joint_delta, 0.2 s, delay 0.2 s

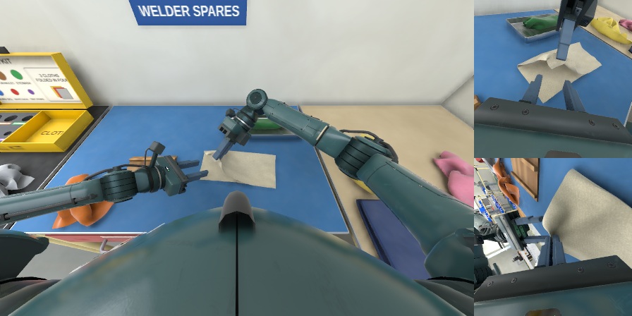R joints 63 13 -68 69 111 -84 9, 429 62 880, -50 61 -61, 39 -48 -79, 3. L joints 44 70 -79 133 17 -21 44, 392 119 864, 56 -67 -48, -77 -64 0, 42. Torso joints 357. Base. Head 0 52. Camera 105 0 1278, 62 0 -78, 0 -100 0

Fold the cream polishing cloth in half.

R498501502501501501497502 L554439474464562454464499 B500500500
